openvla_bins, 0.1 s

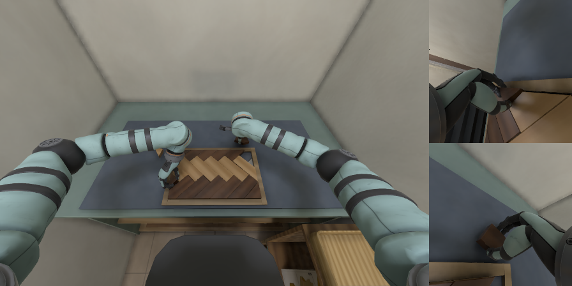R 134 -24 696, 0 63 78, 48 -68 55, 39, tips 13 13 104, 20 64 105, 5 64 105. L -160 149 558, 19 69 70, 67 -61 42, 21, tips 13 -23 104, 22 -61 106, 5 -52 104. Base. Head 0 45. Camera 569, 0 -63 -77

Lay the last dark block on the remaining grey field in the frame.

128 126 126 128 128 128 76 128 128 128 128 128 128 128 128 128 128 128 128 128 128 128 20 128 128 128 128 128 128 128 128 128 128 128 128 128 128
